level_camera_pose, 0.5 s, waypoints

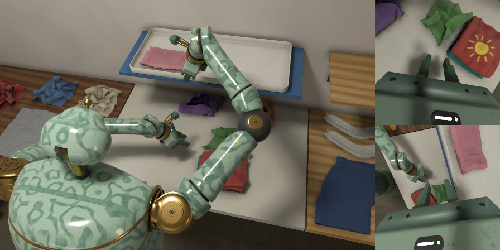R -29 766 925, -24 89 38, 33 -29 90, 34. L -57 1119 915, 63 74 25, 32 4 -95, 31. Base. Camera 1217, -3 74 67, 100 4 0
R493692481476589538533471590034 L486780479563574525532504405031 B500500500

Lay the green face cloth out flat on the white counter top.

L504799485566571526537500407031
